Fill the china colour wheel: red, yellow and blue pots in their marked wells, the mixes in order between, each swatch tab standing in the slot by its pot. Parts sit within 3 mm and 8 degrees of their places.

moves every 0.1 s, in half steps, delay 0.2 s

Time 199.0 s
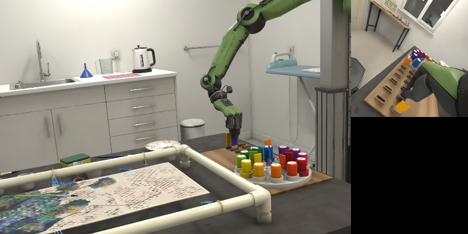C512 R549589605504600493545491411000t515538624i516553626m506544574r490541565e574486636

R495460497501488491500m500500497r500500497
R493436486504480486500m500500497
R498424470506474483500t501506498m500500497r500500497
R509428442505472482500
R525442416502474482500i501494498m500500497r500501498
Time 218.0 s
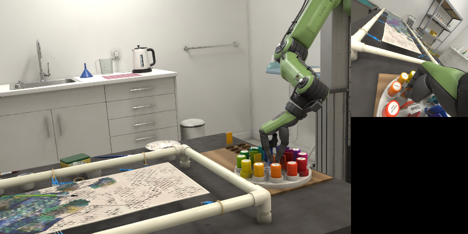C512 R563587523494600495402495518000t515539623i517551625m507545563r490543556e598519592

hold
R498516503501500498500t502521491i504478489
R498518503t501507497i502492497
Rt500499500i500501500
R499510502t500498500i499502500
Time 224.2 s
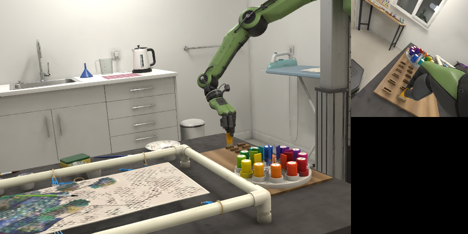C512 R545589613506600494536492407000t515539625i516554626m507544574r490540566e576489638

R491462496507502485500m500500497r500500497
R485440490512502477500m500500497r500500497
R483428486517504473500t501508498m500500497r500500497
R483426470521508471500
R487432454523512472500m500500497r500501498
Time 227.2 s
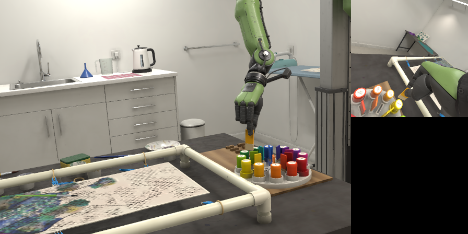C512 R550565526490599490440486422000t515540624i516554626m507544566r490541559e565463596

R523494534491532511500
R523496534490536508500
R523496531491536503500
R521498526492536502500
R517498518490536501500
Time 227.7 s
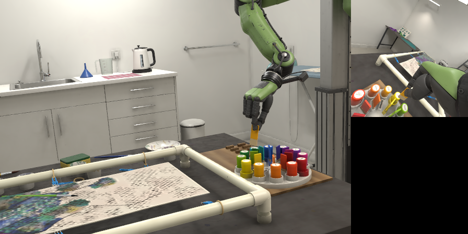C512 R555564535479597487421475444000t515540625i516554626m507545566r490542558e566474607

R515500507489538498500
R509500497489538498500
R508502488491536496500
R506502483492536495500
R504504479492536495500
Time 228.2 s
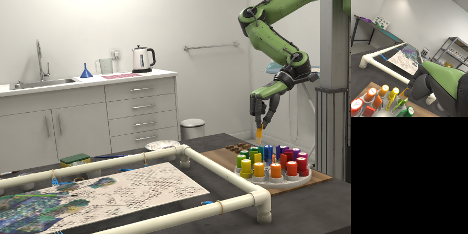C512 R559564536476596486407473476000t515540625i516554626m507545566r490542558e573492612

R502506475493536493500
R500508471493536493500
R500510471495536492500
R497514475498536492500
R497520479498538492500
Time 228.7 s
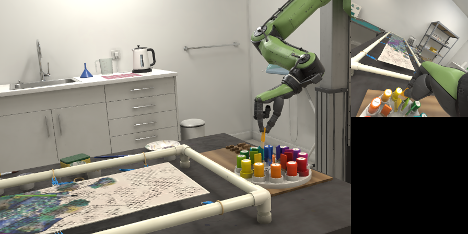C512 R559566529478597487403479509000t515540625i516554626m507545566r490542558e583508604

R494524487501538491500
R494528491504536491500
R494530494505536492500
R493530496505536492500
R493530496505536492500
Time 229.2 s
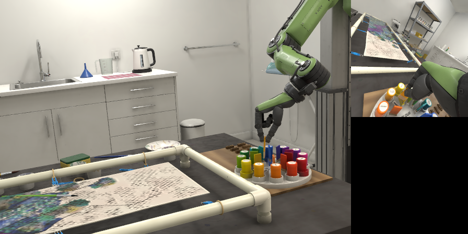C512 R558573526483598496410486541000t515540625i516554626m507545566r490542558e594515590

R495528497504534493500
R494522498503528495500
R497516501502520497500
R499508502501510498500
R500502500500504500500
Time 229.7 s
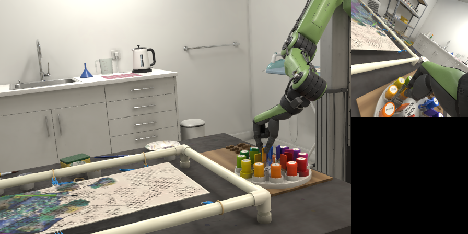C512 R557580525489599503423490564000t515540625i516554626m507545566r490542558e601515577

hold
hold
R500506500
R501512503501500498500
R501514503499500497500
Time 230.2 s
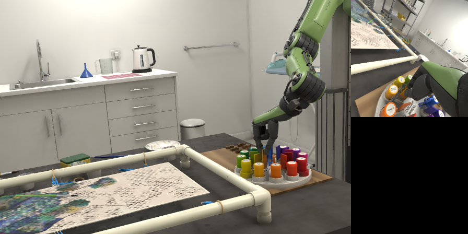C512 R557581525490599503425490565000t515540625i516554626m507545566r490542558e601515576

R500514500
R500510500
hold
hold
R501504503t501509497i502489497
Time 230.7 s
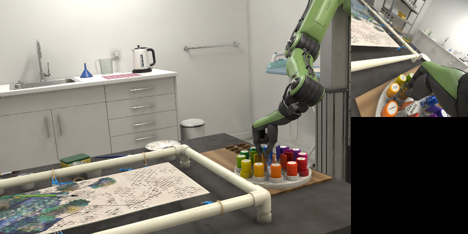C512 R557583525491600503424491565000t515540625i516554626m507545566r490542558e602515575

R501506503t502515495i503483494
R499510502t503521492i504478491m500500499r500500499
R500514500498500499500i504479490m500500498
R500516500r500501498
R502516501499500497500m500500498
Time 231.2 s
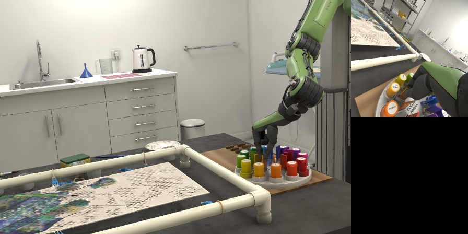C512 R557585526491600502424492565000t515540625i516553626m507545565r490542557e602515575

hold
hold
R499510502
hold
hold
Rt502516494i503484494
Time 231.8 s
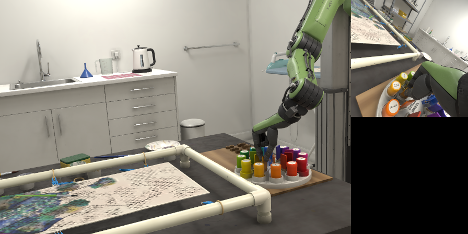C512 R557586525492600502425493565000t515541625i516553626m507545563r490543556e603515574

R501512503t501505498i501494498
Rt500499500i500501500
R499508502t500497500i499501499
R500500500t500497500i499503500
R500494500t500496500i499504500
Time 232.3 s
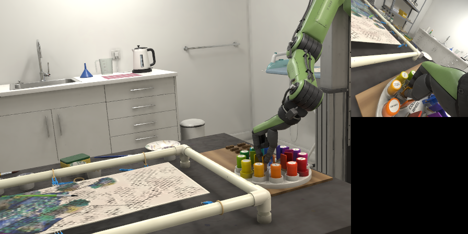C512 R557587526493600502424493565000t515538625i516555626m507545563r490543556e603515574

R500490500t500494500i499506500m500499505r500498504
R500486500501500503500t500496500m500499504r500499505
R500480500m499499508r500499505
R500476500502500504500i500501500r500499505
R500476500m500501504r500499505
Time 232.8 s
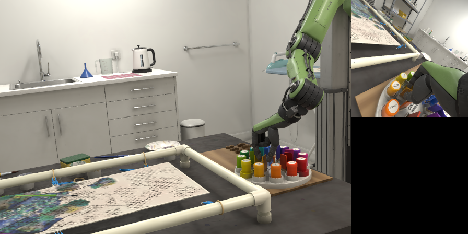C512 R557585526491600503424492565005t515533625i515561626m507543568r490542561e602515575

R502478501503500502500m500500502r500499504
R500482500m500500502
R500486500m500500502
hold
hold
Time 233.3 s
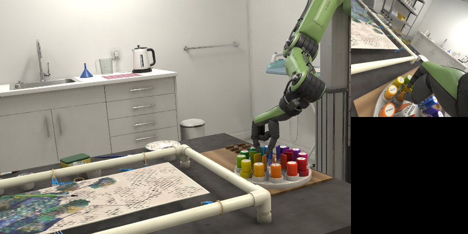C512 R557579526490599504425489565005t515532625i516562626m506543573r490540566e601514576

hold
R501486498499498502500t500492500i499508500
R501470498498496506500t500484500i499516500
R503452499496492509500t500477500i500523500
R506438499495490511500t500478500i500521500
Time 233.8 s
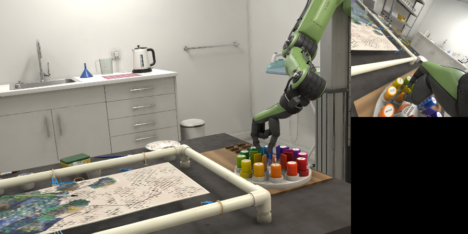C512 R557576525488599504424488564016t515525625i515569626m506544574r490540566e599514578

R513426491492486512500
R518420483490484512500
R533424471485482509500
R545432460481480504500
R553440455479480499500i500501500
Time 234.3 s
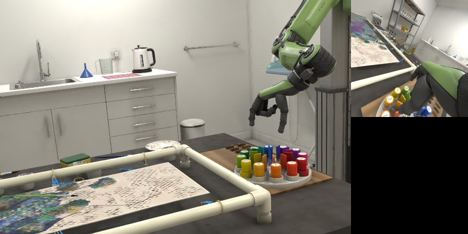C512 R561558521478597493418485555049t515503625i515590626m506544574r490540566e593512585

R551448454481484497500
R543458463483488496500
R528470475489492498500
R515484488
R505494496498500499500
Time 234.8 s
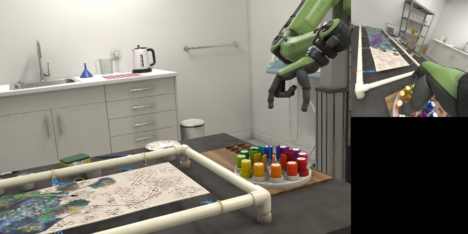C512 R572545511481595475411494545049t515503625i515591626m506544574r490540566e593512584

hold
hold
hold
hold
hold
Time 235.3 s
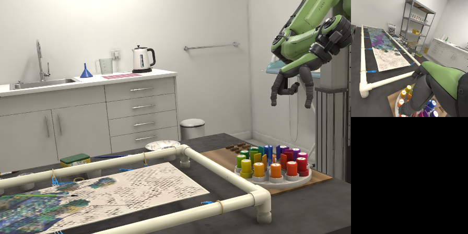C512 R573544510481595475411494545049t515503625i515591626m506544574r490540566e593512583

hold
hold
hold
hold
hold
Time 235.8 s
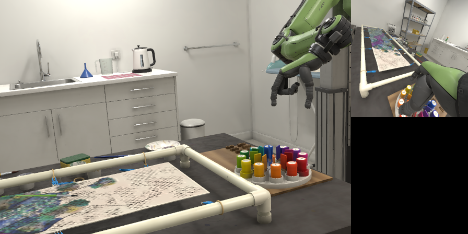C512 R573544510481595475411494545049t515503625i515591626m506544574r490540566e593512583

done
